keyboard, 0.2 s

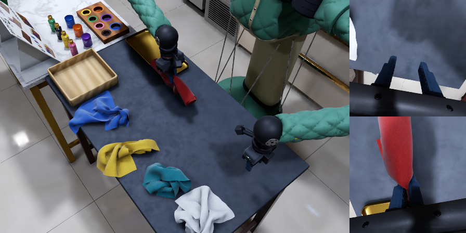R -5 1021 928, 11 98 -14, -78 0 -63, 7. L 276 998 519, 0 100 0, 79 0 62, 42. Base. Camera 1104, 0 81 58, 100 0 0

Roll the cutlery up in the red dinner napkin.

R> a21 w20 x1
